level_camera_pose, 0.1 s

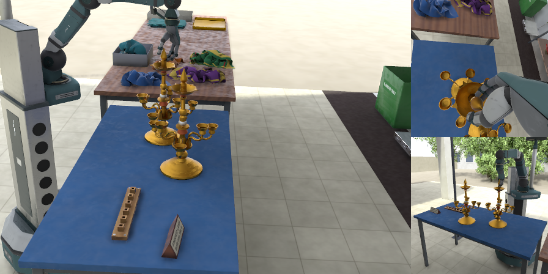R -161 528 1970, -44 80 -40, 59 60 54, 38, tips 15 20 124, 21 73 125, 4 73 125. Base. Camera 931, 2 42 91, 100 -4 0
R460632742456580460559560554038t500500500i500500500m500500500 B500500500

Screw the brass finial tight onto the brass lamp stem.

R460632742479580444528560575038
